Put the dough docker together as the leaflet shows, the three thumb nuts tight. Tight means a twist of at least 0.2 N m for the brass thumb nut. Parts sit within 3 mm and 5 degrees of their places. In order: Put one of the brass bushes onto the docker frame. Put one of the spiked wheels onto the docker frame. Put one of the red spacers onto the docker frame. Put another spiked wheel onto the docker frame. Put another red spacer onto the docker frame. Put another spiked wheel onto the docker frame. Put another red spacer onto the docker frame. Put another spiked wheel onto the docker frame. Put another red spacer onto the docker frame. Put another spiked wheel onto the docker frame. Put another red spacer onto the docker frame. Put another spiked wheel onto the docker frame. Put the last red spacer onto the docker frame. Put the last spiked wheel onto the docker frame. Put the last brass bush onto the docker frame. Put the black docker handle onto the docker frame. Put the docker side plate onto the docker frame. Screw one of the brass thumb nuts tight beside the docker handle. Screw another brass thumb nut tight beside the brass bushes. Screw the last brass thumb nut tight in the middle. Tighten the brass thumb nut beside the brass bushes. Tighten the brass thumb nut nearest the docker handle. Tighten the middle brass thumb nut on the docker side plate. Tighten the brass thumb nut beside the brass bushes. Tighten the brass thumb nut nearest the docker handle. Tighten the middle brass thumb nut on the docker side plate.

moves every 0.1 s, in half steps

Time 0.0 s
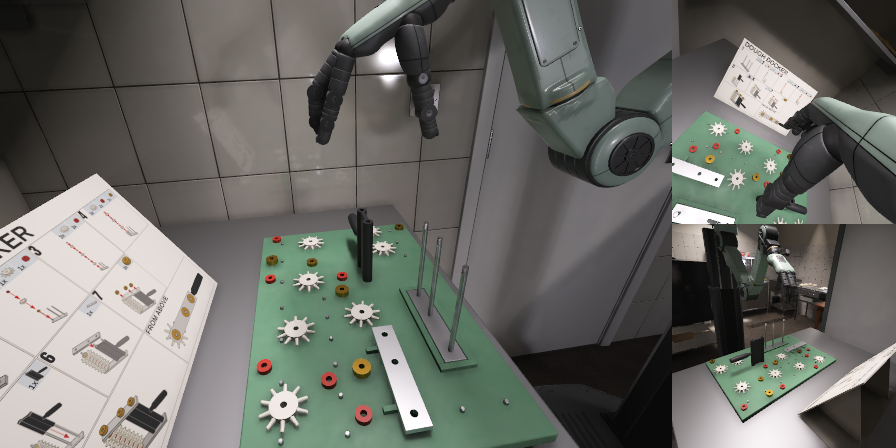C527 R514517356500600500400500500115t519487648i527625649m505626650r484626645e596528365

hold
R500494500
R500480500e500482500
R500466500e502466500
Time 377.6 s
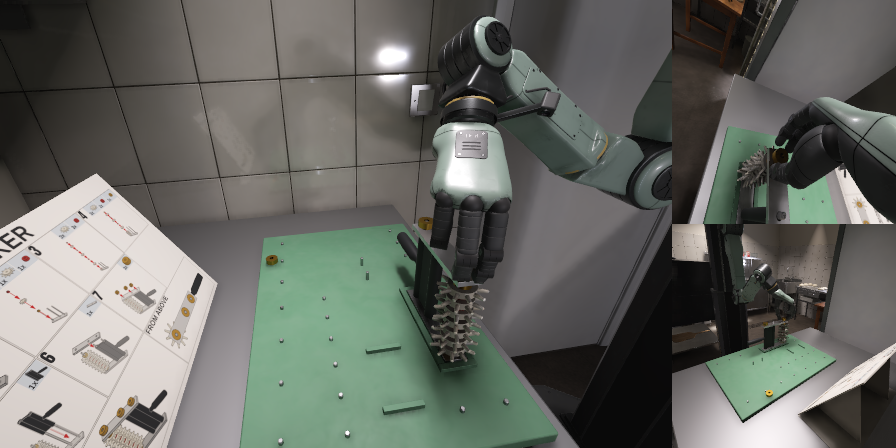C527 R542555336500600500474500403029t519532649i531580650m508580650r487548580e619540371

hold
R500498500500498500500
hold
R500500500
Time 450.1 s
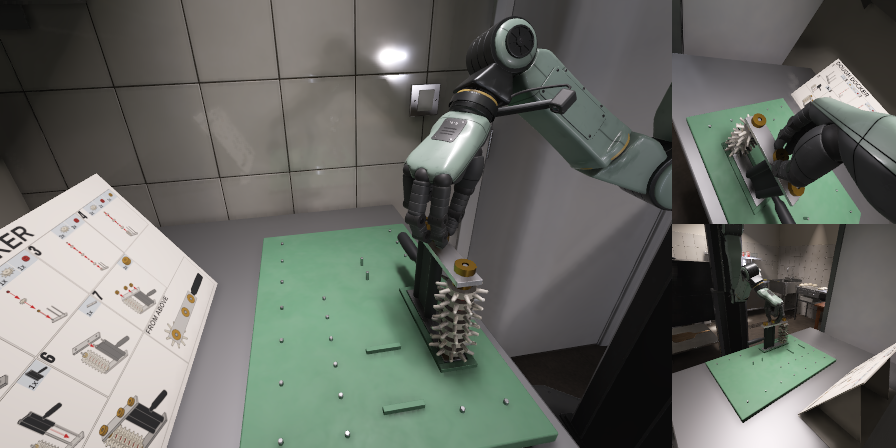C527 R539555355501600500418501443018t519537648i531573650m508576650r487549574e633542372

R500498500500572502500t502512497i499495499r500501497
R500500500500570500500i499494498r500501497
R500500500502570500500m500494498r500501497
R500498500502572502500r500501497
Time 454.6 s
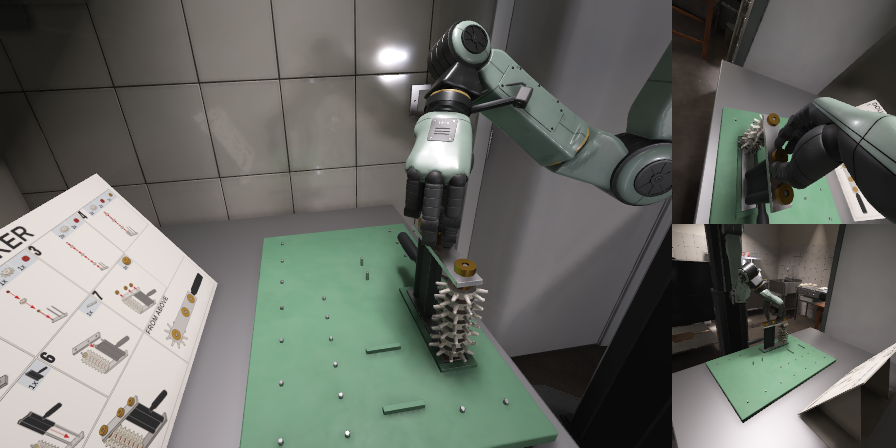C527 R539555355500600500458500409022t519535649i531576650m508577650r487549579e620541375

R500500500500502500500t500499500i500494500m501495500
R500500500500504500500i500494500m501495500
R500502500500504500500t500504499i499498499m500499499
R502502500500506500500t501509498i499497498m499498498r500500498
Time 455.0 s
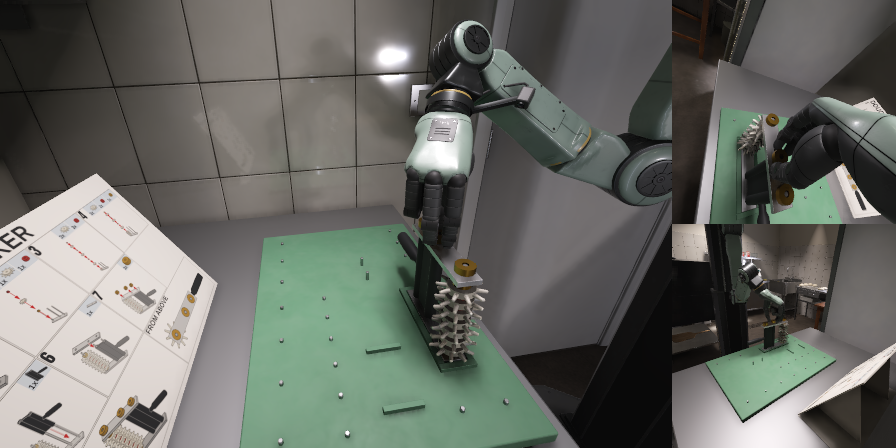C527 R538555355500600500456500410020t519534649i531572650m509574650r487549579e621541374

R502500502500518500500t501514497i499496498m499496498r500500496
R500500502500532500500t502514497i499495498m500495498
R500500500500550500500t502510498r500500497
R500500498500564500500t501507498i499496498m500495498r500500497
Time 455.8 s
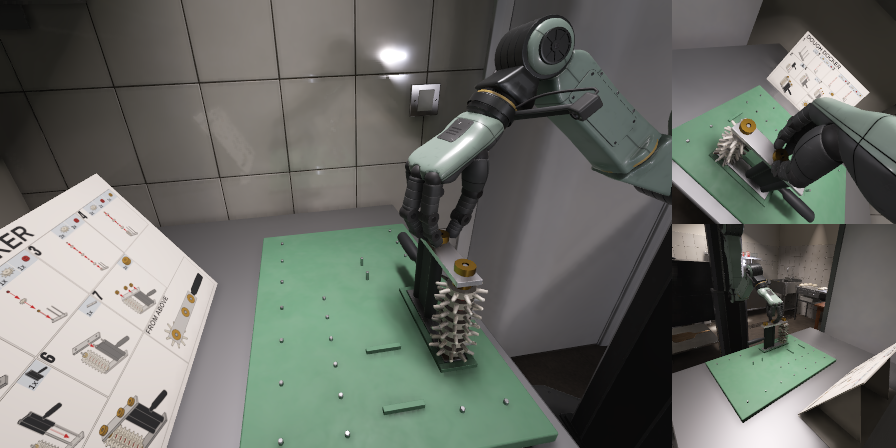C527 R539555355500600500405500467018t519537648i531573650m509575650r487550571e639542372

R500500500500568500500r500501497
R500500502500568500500r500501497
R500500502500570500500
R500500500502570500500
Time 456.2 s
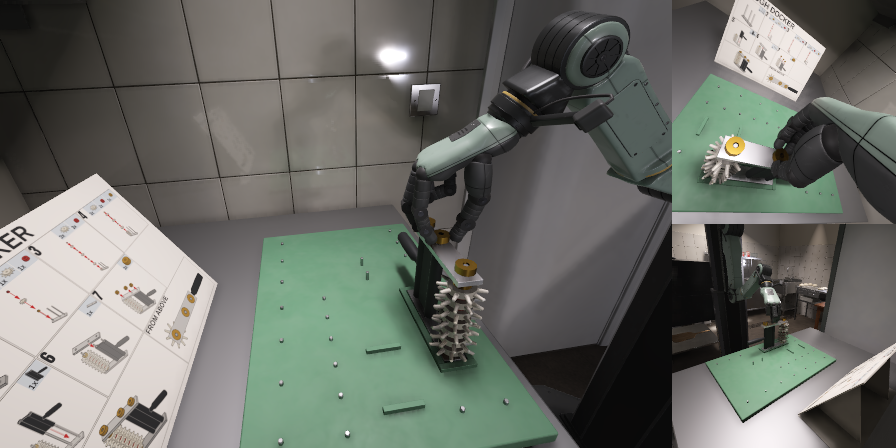C527 R539555355500600499402500519018t519537648i531573650m509575650r487551568e640542372

R500500500502570500500
R500500502500570500500
R498500502500558500500
R500500500500542498500
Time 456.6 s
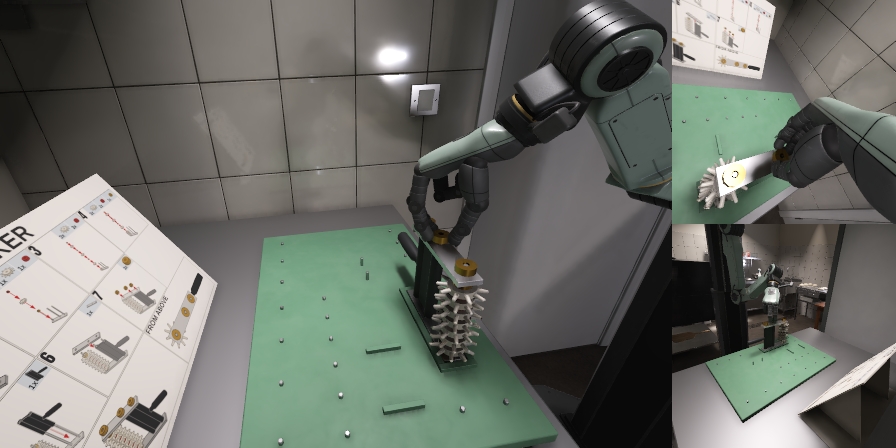C527 R539555355499600500426500567018t519537648i531572650m509575650r487551567e632542369

R500500500500524498500
Rt501509498i499496499r500501500
Rt501507498i499497499m499495498
hold
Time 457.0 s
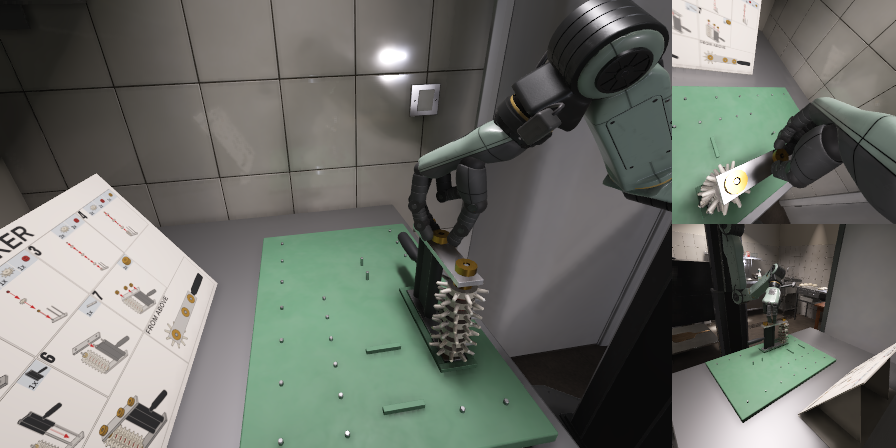C527 R539555355500600500431500572018t519536648i531572650m508575650r487552567e630542367

Rt501508498
Rt501507499i500498499m500496499
Rt500502500i500499500m500499500
Rt500499500i500501500m500501500
R502500502500498500500
R502500502500496500500t500499500i500501500m500501500
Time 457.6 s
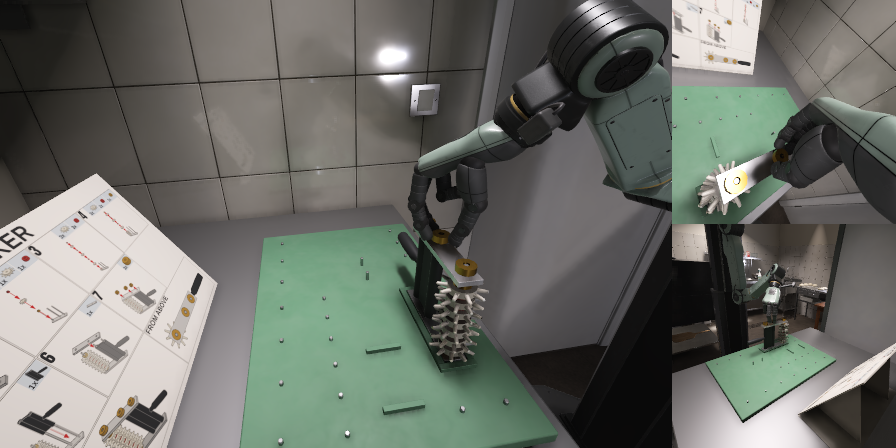C527 R539555355500600500430500571021t519535649i531574650m508576650r487552567e630542367

R500500500500496500500t500499500i500501500m500501500
R500500500500494500500t500497500i500503500m500503500
R500500500500484500500i500503500
R500500500500470500500t500499500
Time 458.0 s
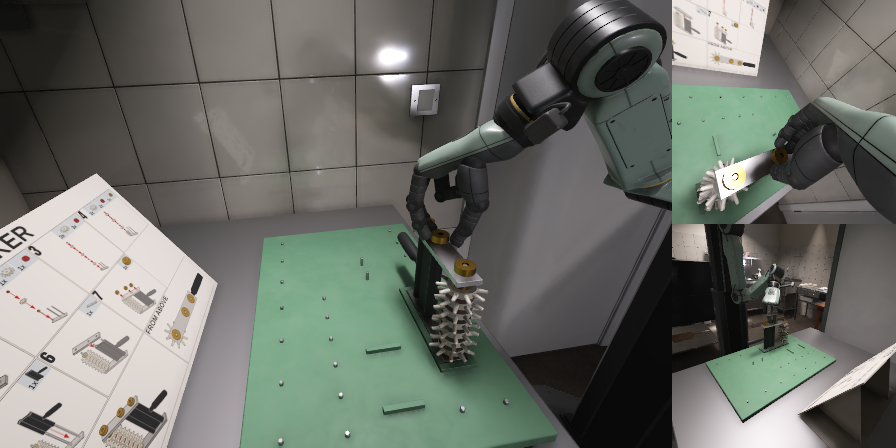C527 R539555355500600500427500568025t519533649i531576650m508578650r487552567e631542368

R502500500500452500500i500503500m500501500r500498504
R502500502500436500500r500499506
R500498502500430500500r500499506
R500498500498430502500r500499507
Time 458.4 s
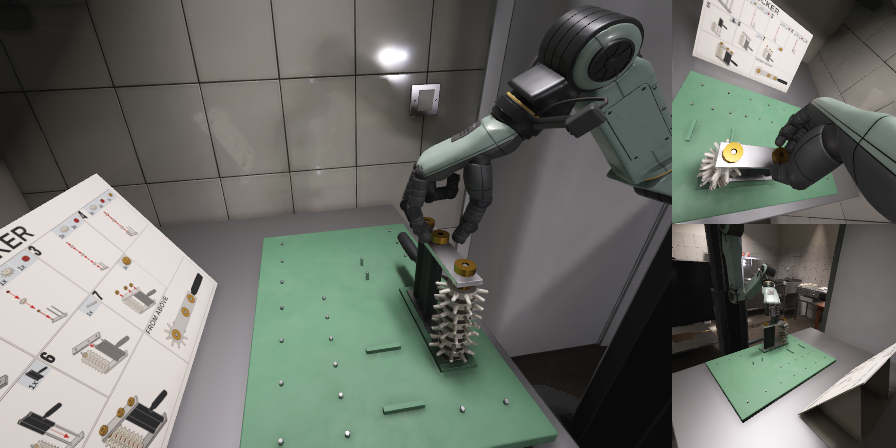C527 R539555355501600500406501534028t519532649i531579650m508579650r487550572e639542372

R500500500498428502500
R500500500500428500500r500499504
R498500500500430500500r500499502
R498500502498430500500
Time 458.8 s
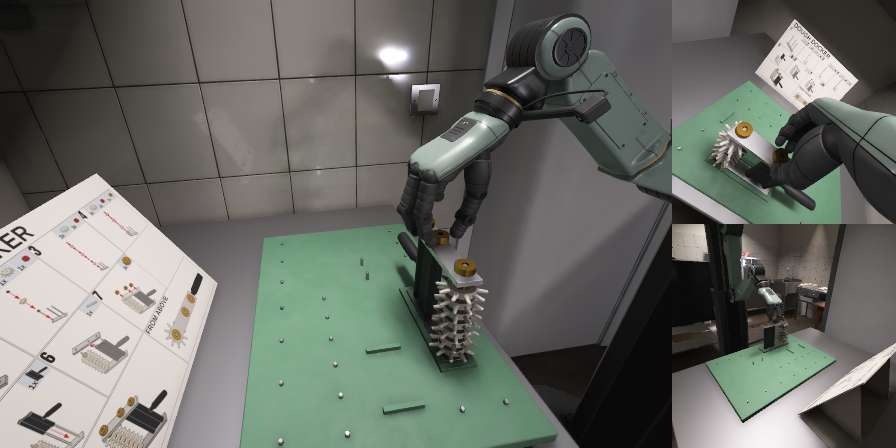C527 R539555355500600501403501474028t519532649i531580650m508579650r487549579e639542372

R500500502498430500500r500500501
R500500500498430500500
R500500500500428500500
R500500502500430500500
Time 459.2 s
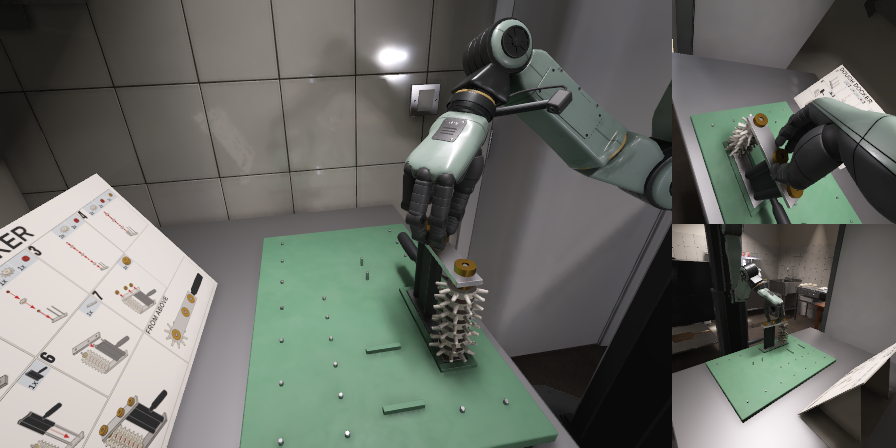C527 R539555355499600500431500428028t519532649i531580650m508579650r487549580e630542373

R500500502500442498500
R498500500500458498500
R500500500500478498500
hold
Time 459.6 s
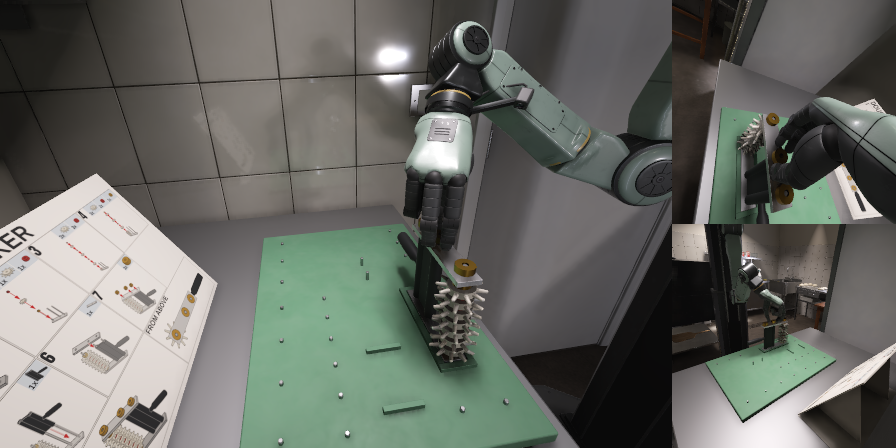C527 R538555355499600500457500410028t519532649i531580650m508579650r487549580e621541375

hold
R500500500500500500500
hold
Rt501502500i500498500m500498500
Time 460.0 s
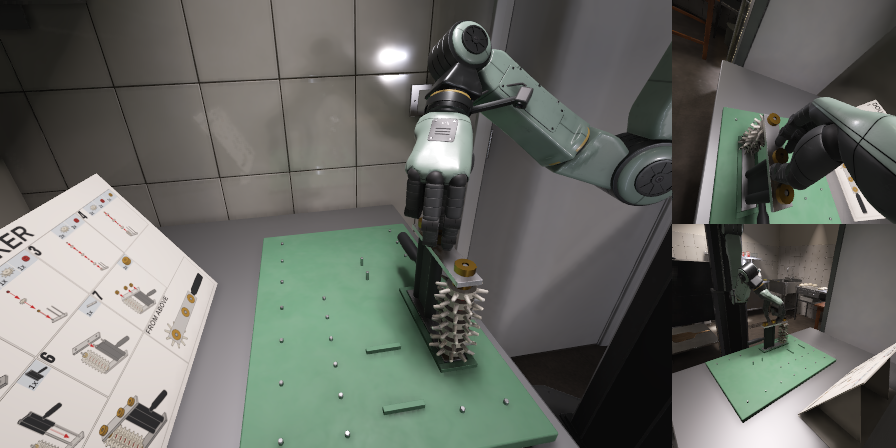C527 R539555355500600500458500409028t519532649i531580650m508579650r487549580e620541375

Rt501505500i500495500m500495500
Rt500505500i500495500m500495500
R500500498500502500500t500505500i500494500m500495500
R500500498500504500500t500499500i500494500m500499500
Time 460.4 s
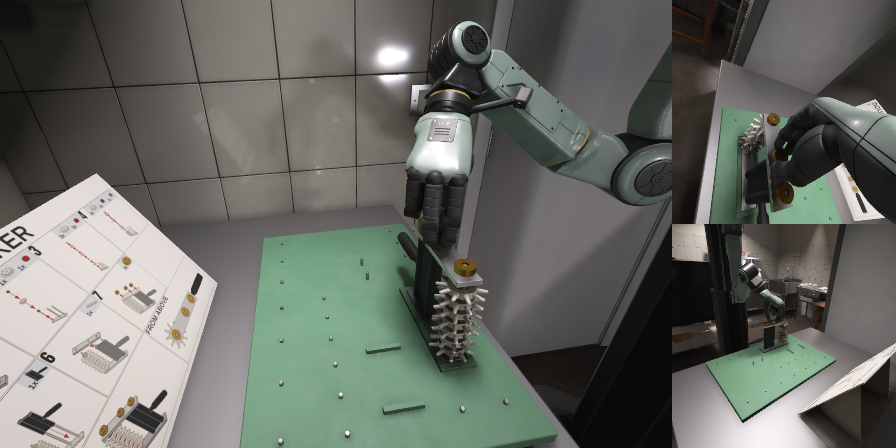C527 R539555355500600500458500409020t519536649i531575650m508575650r487549580e620541375

R500500500500504500500t501504499i499498499m500498499
R500502500500506500500t501510497i499498498m500496498r500500497
R500500502500516500500t501511497r500500496
R500500500500530500500i499497499
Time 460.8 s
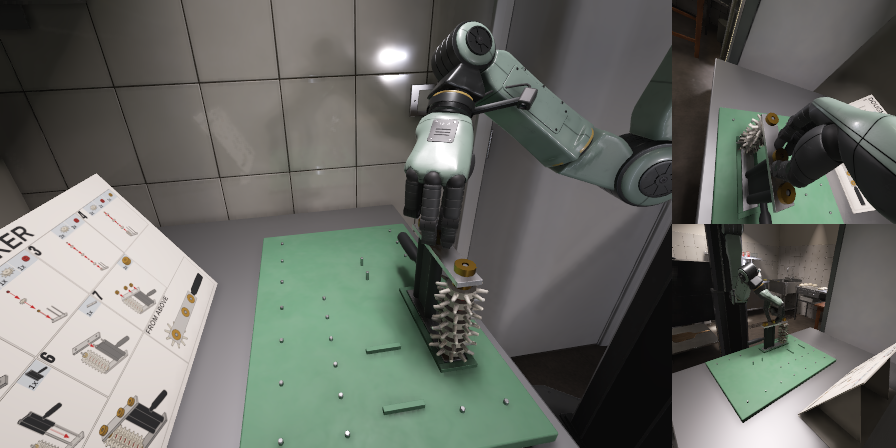C527 R539555355500600500451500413018t519537648i531574650m508574650r487549577e622541374

R500500498500548500500t501508498i499496499r500500497
R502500500500564500500r500500497
R502500500500570500500t501510498i499495499m500495498r500500497
R500500500502572502500t501511497r500501497
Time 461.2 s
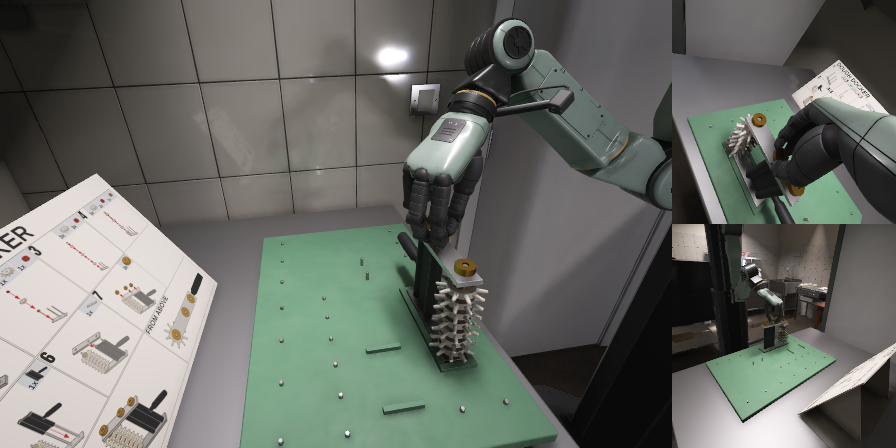C527 R539555355501600500423500436018t519537648i531574650m508574650r487549574e633542372

R500500500502572502500t502512497i499494499m500494498r500501497
R500500500500570500500i499494498r500501497
R500500500500568500500r500501497
R500500500500568502500
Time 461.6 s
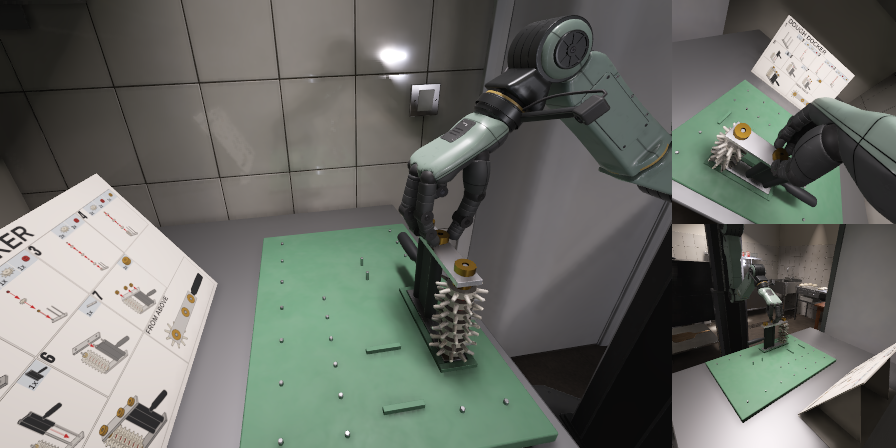C527 R539555355501600500400501492017t520538648i531574650m508574650r487550569e641542372

R500500500502570500500
R500500500502570500500t501512497r500501499
R500500500500570500500
R500498500500570500500
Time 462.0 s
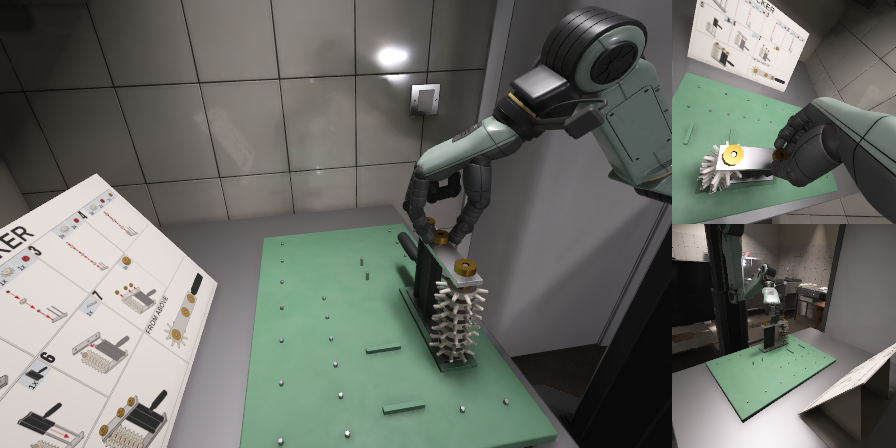C527 R539555355500600500407500537017t520538648i531574650m508574650r487551568e637542371

R498498500500560500500
R498500500500544500500
R500500502500524498500
R502498502500508498500
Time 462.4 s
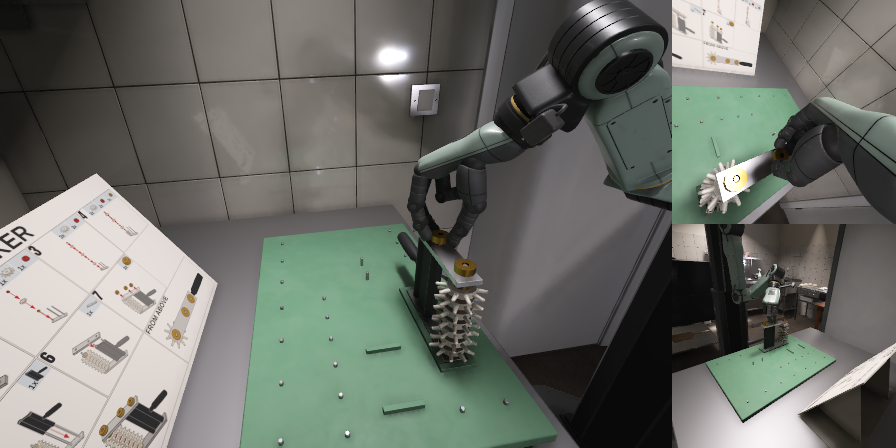C527 R538555355499600500429500570017t520538649i531574650m508574650r487552568e630542368

hold
Rt500508498i499496499m499496498
Rt500507498i500497499m499497498
Rt500503499i500499499m500499499
Rt501500500i499500500m501500500
Rt500499500i500501500m501501500
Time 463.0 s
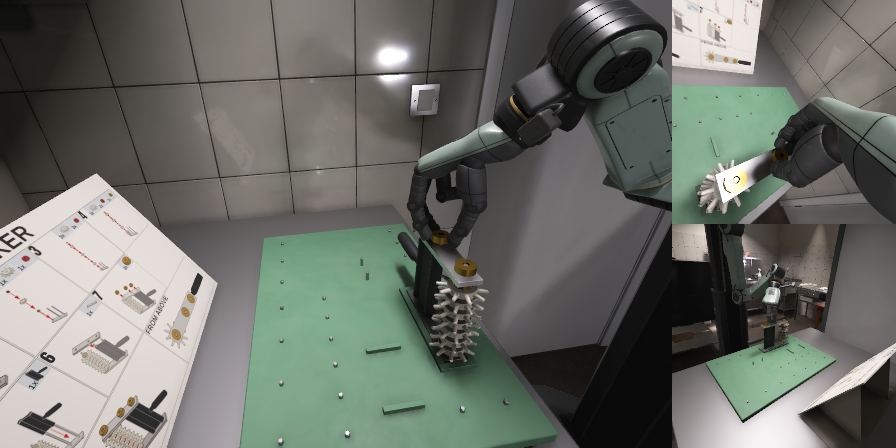C527 R539555355500600500430500571019t520536649i531575650m508575649r487552568e630542368

R500500500500498500500i500501500
R500500500500496500500t500499500i500501500m500501500
R500500500500494500500t500498500i500502500m500503500
R500500500500484500500t500497500i500503500m500504500
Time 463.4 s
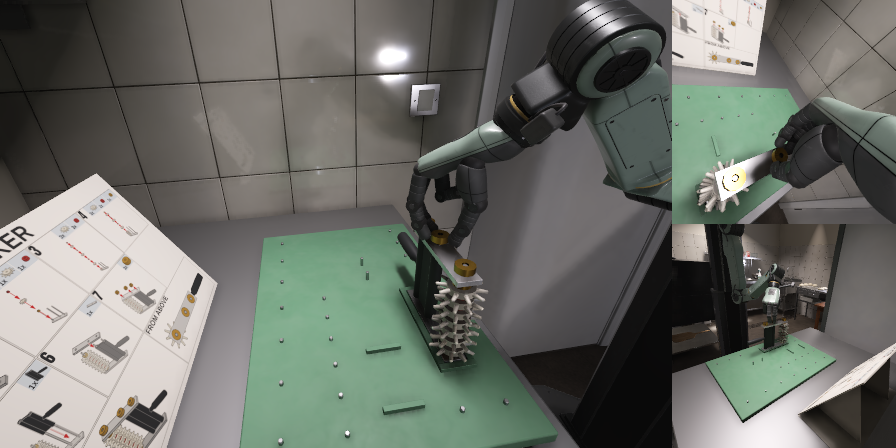C527 R539555355500600500427500568024t520534649i531577650m509577650r487552568e630542368

R500500500500470500500
R500498500500454500500r500498505
R500498500500438500500r500497508
R502500502500430502500t499500500r500497508
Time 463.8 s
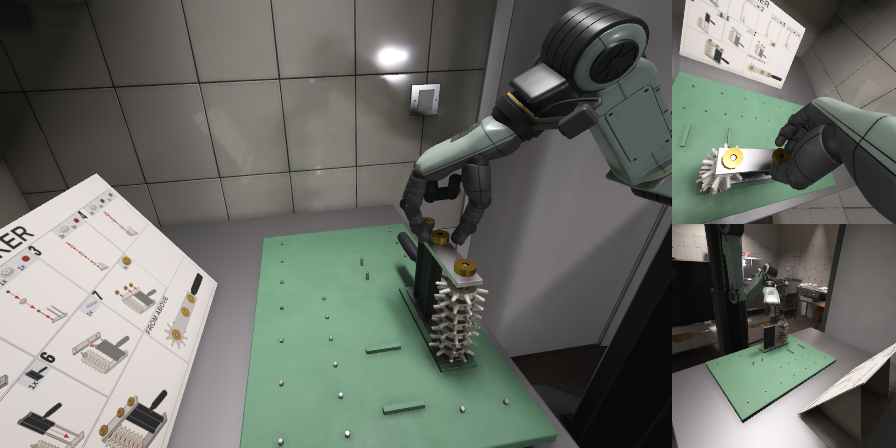C527 R538555355501600500409501542027t520533649i531579650m509579650r487549572e636542371

R502500502498430502500r500499506
R500500500498430500500r500500504
R498500500500432500500
R498500500500432502500
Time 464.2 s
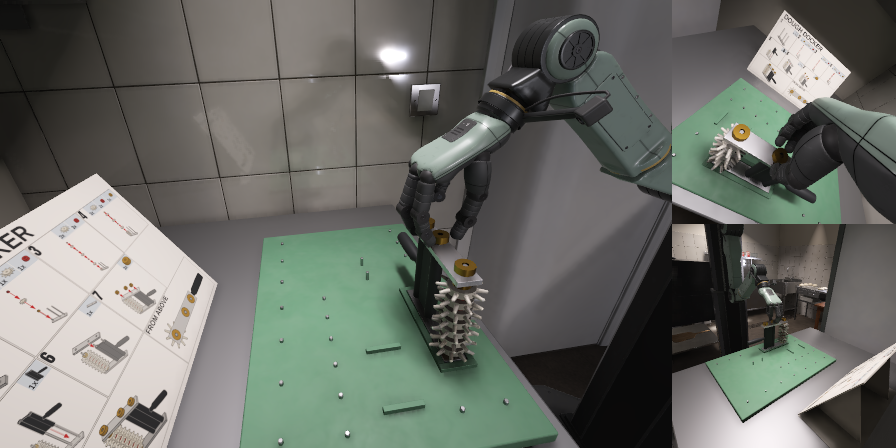C527 R539555355500600501401501483028t519532649i531579650m509580650r487548579e640542372

R500500500498430500500r500500501
R500500502498430500500
R500500502500430500500
R500500500500428500500
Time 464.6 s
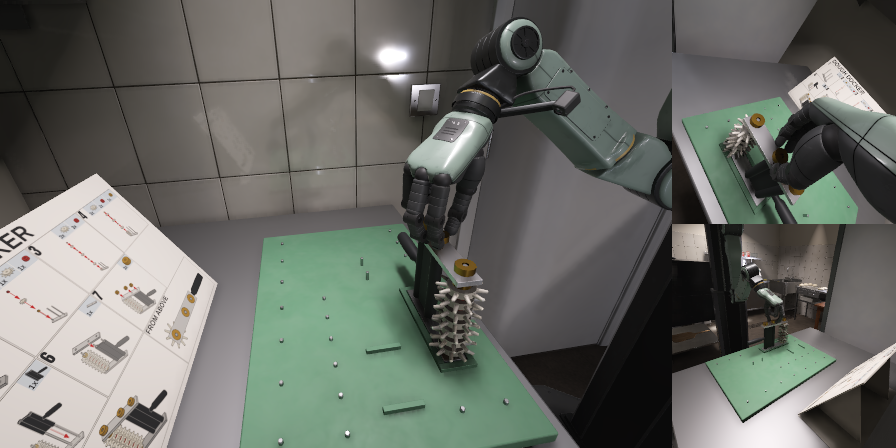C527 R539555355500600500420500440028t519532649i531579650m509580650r487548580e633542372

R500500500500428498500
R498500502500440498500
R498500500500456498500
R500500500500474498500
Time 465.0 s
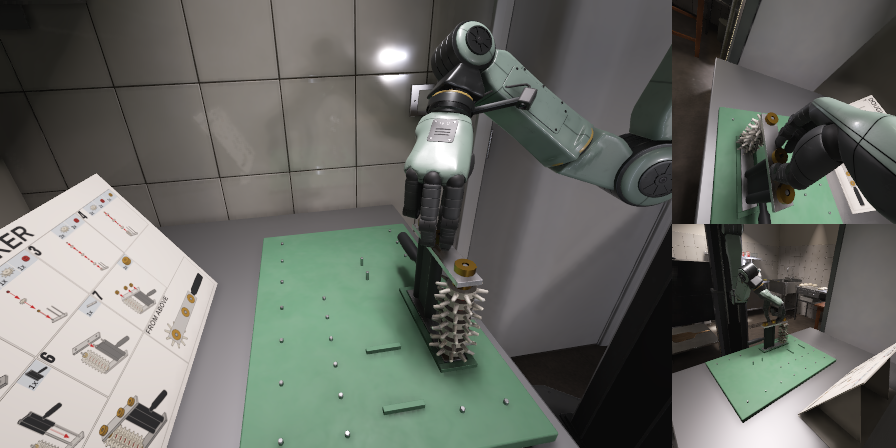C527 R538555355500600500454500411028t519532649i531579650m509580650r487548580e622541374

hold
R502500500500498500500
hold
Rt500501500
Rt500505500i500496500m499496500
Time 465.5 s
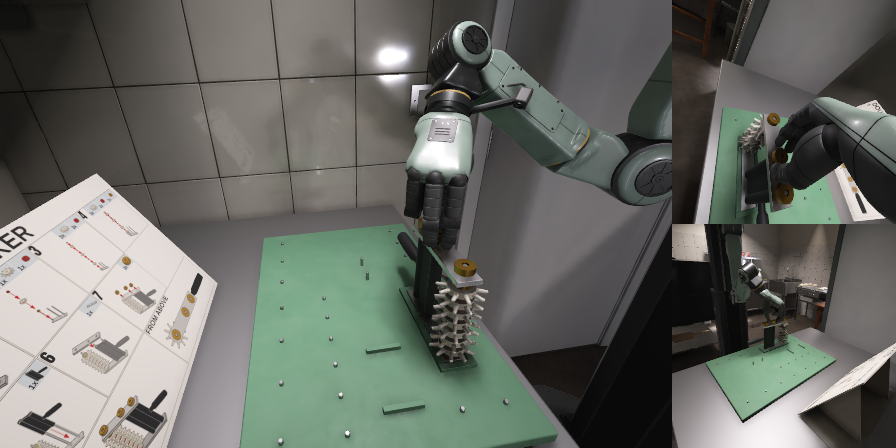C527 R539555355500600500458500409028t519533649i531579650m509580650r487548580e620541375

Rt500506500i500495500m499495500
R502500498500502498500t500505500i500495500
Rt500499500i500495500m500495500
R500500498500504500500t500499500i500495500m501500500
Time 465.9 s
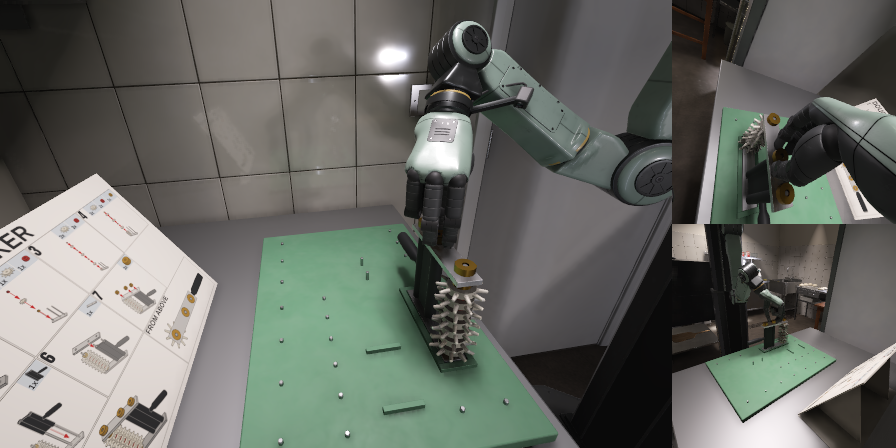C527 R539555355500600500457500410020t519535649i531574650m508575650r487548580e620541374

R500502500500506500500t501503500i500499500m500499500
R500502500500514500500t501509498i499499499m500498499r500500499
R500500500500528500500t501513497i499498499m500495498r500500496
R500500500500544502500t501511497i499497499m500495498
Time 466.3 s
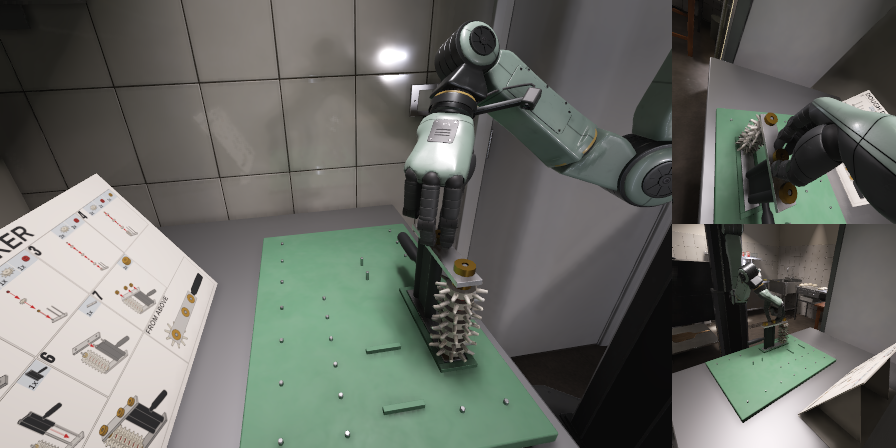C527 R539555355501600500447500415018t519537649i531573650m508576650r487548578e624541374

R500500500500560502500i499496499m500494498r500500496
R502498500500570500500t501511497i499495499r500500497
R502500500500572500500t501512497m499493498r500500497
R500500500500570502500t502514496i499494498m499492497r500501497
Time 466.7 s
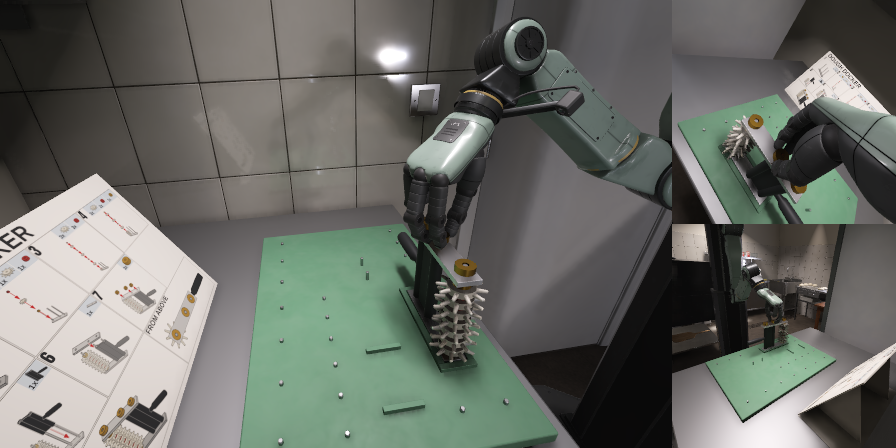C527 R539555355501600500413500451017t519537649i531572650m508576650r487548574e636542372

R500500500502570502500r500501497
R500500500502570500500r500501497
R500498500500568500500r500501497
R500500500500568500500
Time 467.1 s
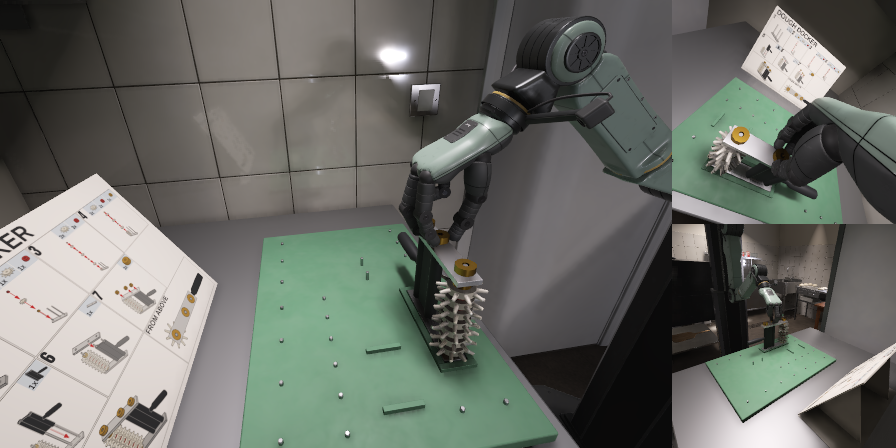C527 R539555355500600500400500496017t519538649i531572650m508575650r487550570e641542372

R500500502500570500500
R500498502502572500500r500502498
R500500500502572500500
R500500500500562500500
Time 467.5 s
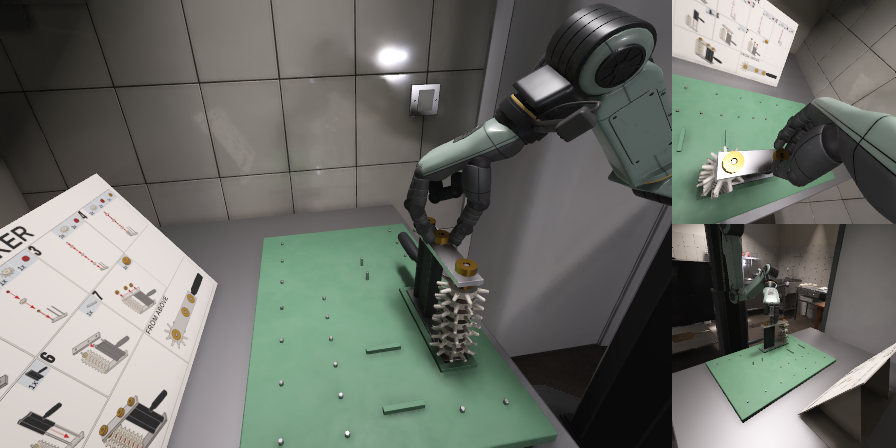C527 R539555355500600500415500553017t519538649i531572650m508575650r487552567e635542370

R500498502500546498500
R500498502500528498500
hold
R500498500500502500500t500511497i499495498m500493497
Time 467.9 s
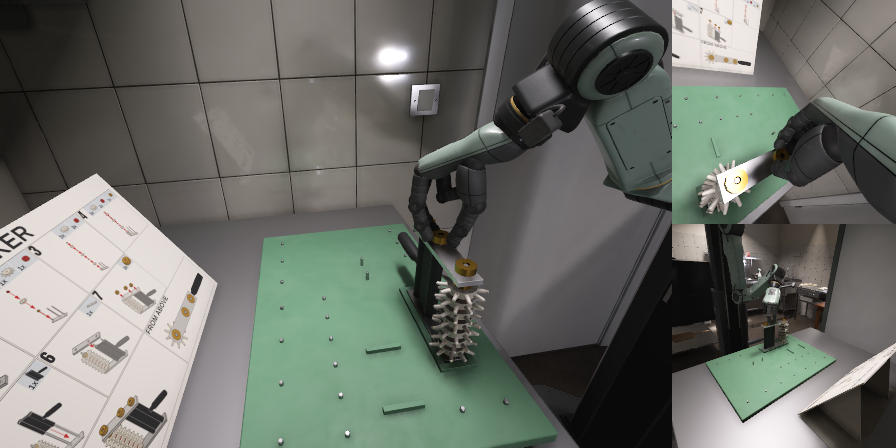C527 R539555355500600500430500572017t519538649i531572650m508575650r487552567e630542368

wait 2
Rt500505499i500498500m500497499
Rt501500500i500500501m499500500
Ri500501500m500501500
R502500502500498500500t500499500
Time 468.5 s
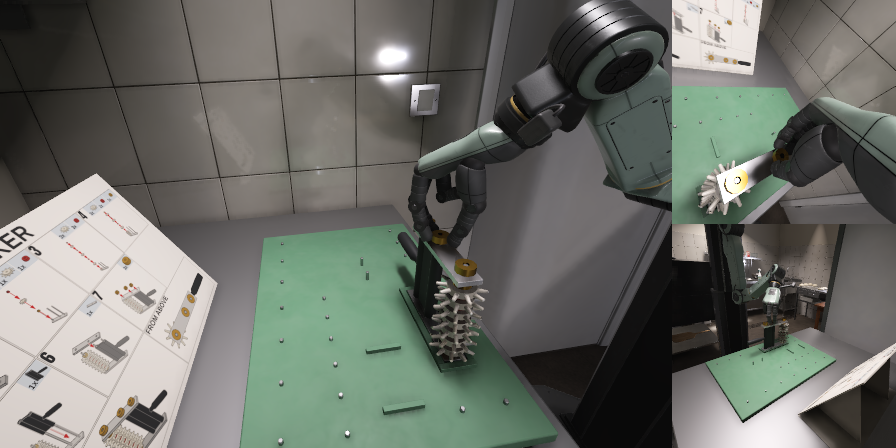C527 R538555355500600500430500572020t520536649i531573650m508576650r487552567e630542367

R502500502500496500500i500501500m500501500
R502500500500494498500t500498500i500502500m500501500
R500500500500486500500t500496500i500505500m500504500
R500500500500474500500
